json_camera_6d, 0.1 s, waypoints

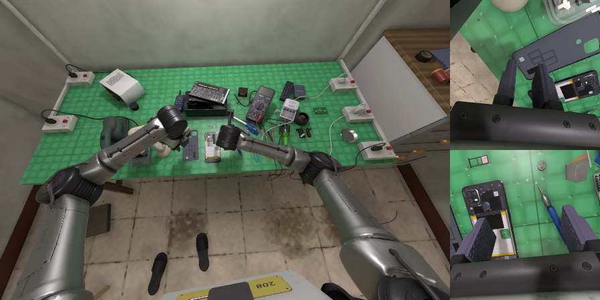R 6 -53 681, -3 -7 100, 100 -6 3, 89. L -194 -22 631, -16 41 90, 56 -71 42, 24. Camera 667, 0 -40 -92
{"right": {"position": [0.006, -0.053, 0.681], "rotation": [-0.057, -0.996, -0.074, 0.998, -0.059, 0.027], "gripper": 0.089}, "left": {"position": [-0.194, -0.022, 0.631], "rotation": [-0.810, -0.575, 0.117, 0.564, -0.709, 0.424], "gripper": 0.024}}

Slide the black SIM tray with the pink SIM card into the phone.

{"right": {"position": [0.001, -0.049, 0.680], "rotation": [-0.045, -0.996, -0.075, 0.999, -0.047, 0.023], "gripper": 0.089}, "left": {"position": [-0.176, -0.085, 0.663], "rotation": [-0.893, -0.449, 0.023, 0.411, -0.793, 0.450], "gripper": 0.024}}
